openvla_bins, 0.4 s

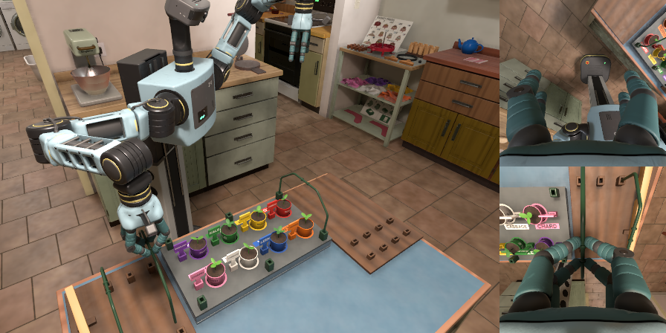R -224 172 679, -1 83 56, -84 30 -46, 1, tips 19 -9 131, 19 9 131, -19 8 131, -19 -9 130. L 178 -406 1102, -1 82 57, -28 54 -79, 112, tips 19 66 131, 19 -66 131, -19 -66 131, -19 66 131. Base. Camera 753, 1 -82 -57

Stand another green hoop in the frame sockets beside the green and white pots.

186 98 162 128 128 127 0 128 129 127 128 127 127 128 126 126 128 129 127 128 128 128 128 128 128 255 128 128 128 128 128 128 128 128 128 128 128 128 128 128 128
